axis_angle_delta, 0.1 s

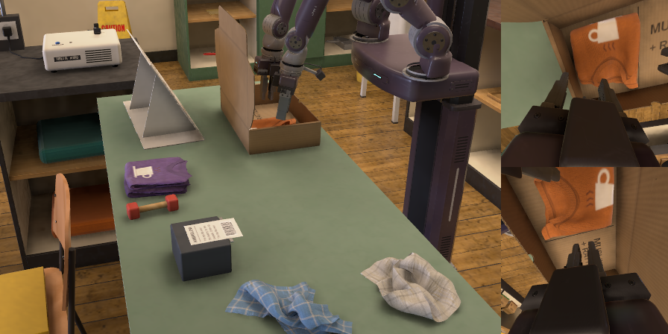R 457 -84 111, 13 2 -99, 99 -1 13, 16. L 450 60 111, 17 -3 -99, -43 -90 -5, 59. Base. Camera 984 1673 815, -23 -86 -47, -96 26 -1

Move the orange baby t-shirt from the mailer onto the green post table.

right position: -0.3 0.1 -0.1; rotation: 0.39 0.82 0.42 1.2; gripper: 1.8
left position: -0.3 0.1 -0.1; rotation: 0.12 0.10 -0.99 7.1; gripper: 5.7
base: 0.0 0.0 0.0
